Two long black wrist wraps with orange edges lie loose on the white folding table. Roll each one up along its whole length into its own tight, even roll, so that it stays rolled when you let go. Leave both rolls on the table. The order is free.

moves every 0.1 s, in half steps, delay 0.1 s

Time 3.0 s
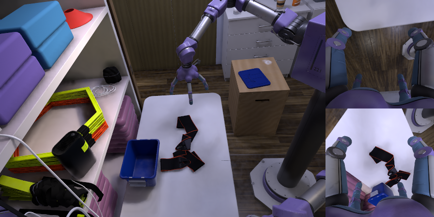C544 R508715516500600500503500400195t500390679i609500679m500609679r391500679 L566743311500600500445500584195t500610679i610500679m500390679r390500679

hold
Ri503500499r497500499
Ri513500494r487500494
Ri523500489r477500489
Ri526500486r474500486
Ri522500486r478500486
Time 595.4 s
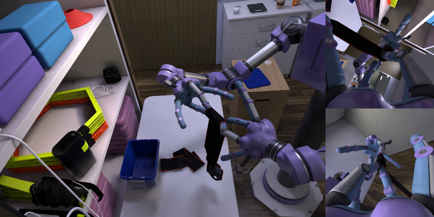C544 R521643399554507416494600504000t500489682i615500677m503506682r385500677 L536647385446520582418464455019t500519679i646500658m500480679r355500658

L496498496t500495500m500506500
L496498494t500495500m500506500
L496498494t500495500m500506500
L496496496t500495500m500506500
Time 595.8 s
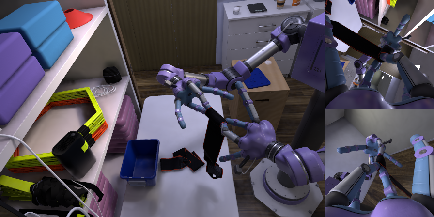C544 R521643399554507416494600504000t500489682i615500677m503506682r385500677 L535647384447521582418463456007t500513679i646500658m500487680r355500658

L496496496t500495500m500506500
L496496496t500494500m500508501
L498498496t500493499m500509499
L498498496t500491499
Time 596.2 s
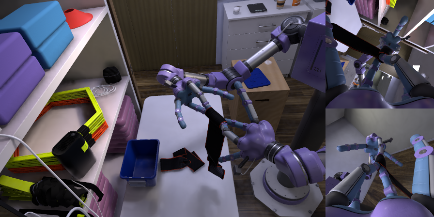C544 R521643399554507416494600504000t500489682i615500677m503506682r385500677 L534646384447521582418463456001t500510681i646500658m500489683r355500658

Lt500492496i499500501m500512495r501500501
Lt500489493i494500505m500518492r507500506
Lt500488492i493500506m500522490
Li492500506r508500506
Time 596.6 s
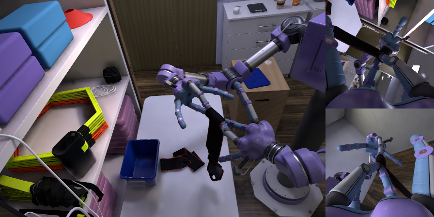C544 R521643399554507416494600504000t500489682i615500677m503506682r385500677 L534646383447521582418463456000t500510682i643500660m500491683r358500661

Li492500506r508500506
Li492500506r508500506
Li492500505r508500505
Li492500505r508500505
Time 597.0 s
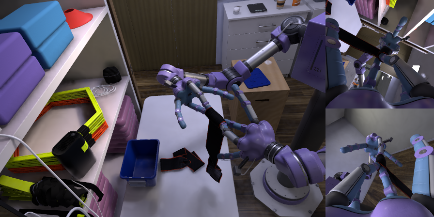C544 R521643399554507416494600504000t500489682i615500677m503506682r385500677 L534646383447521582418463456000t500511682i633500668m500492683r367500668

Li492500505r508500505
Li492500505r508500505
Li491500505r508500504
Li494500503
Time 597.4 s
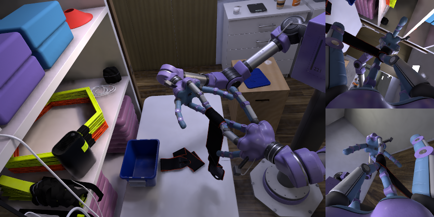C544 R521643399554507416494600504000t500489682i615500677m503506682r385500677 L534646383447521582418463456000t500511682i625500673m500492683r375500673

Li496500502r504500502
Li497500501r504500502
Li497500501
Li497500501
